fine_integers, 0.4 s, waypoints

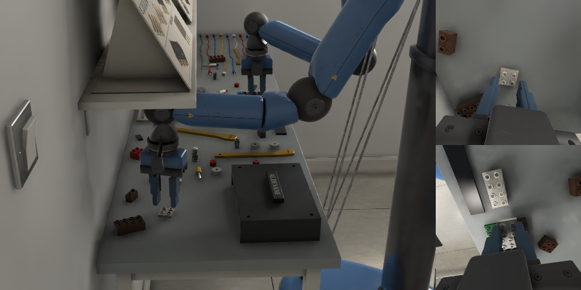R 305 -328 855, -3 0 -100, 100 -5 -3, 24. L 567 253 821, 0 0 -100, -96 27 0, 31. Base. Camera 488 1437 1505, -3 -91 -42, -100 4 -1
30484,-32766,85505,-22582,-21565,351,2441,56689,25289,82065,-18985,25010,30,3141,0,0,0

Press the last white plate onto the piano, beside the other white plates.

29170,-40448,85087,-22120,-22297,-34,1342,56713,25234,81979,-18980,24924,-183,3141,13,7,0
